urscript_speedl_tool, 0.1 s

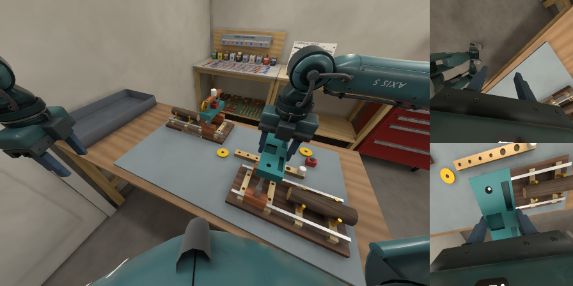R 162 281 272, 0 100 1, 90 0 -43, 60. L -352 271 232, 0 100 0, -9 0 100, 58. Base. Camera 512, 0 67 74, 100 0 0

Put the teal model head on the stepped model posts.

speedl(in_tool([0.002, -0.001, 0.016, 0.00, 0.00, 0.00]), a=5) # right
rq_move(140) # right
speedl(in_tool([0.000, 0.000, 0.000, 0.00, 0.00, 0.00]), a=5) # left
rq_move(121) # left
set_base([0.000, 0.000, 0.00])
